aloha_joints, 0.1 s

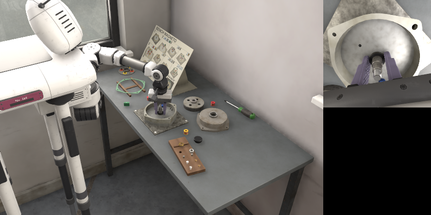R joints -67 102 88 127 79 85 68, 619 18 37, 0 0 -100, -79 61 0, 30. Torso joints 580. Base. Camera -118 -1211 1065, 42 70 -57, 85 -52 0
[-1.173, 1.782, 1.530, 2.219, 1.373, 1.475, 1.192, 0.27, 0.580, 0.000, 0.000, 0.000]

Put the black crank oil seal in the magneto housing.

[-1.173, 1.782, 1.530, 2.219, 1.373, 1.475, 1.192, 0.41, 0.580, 0.000, 0.000, 0.000]
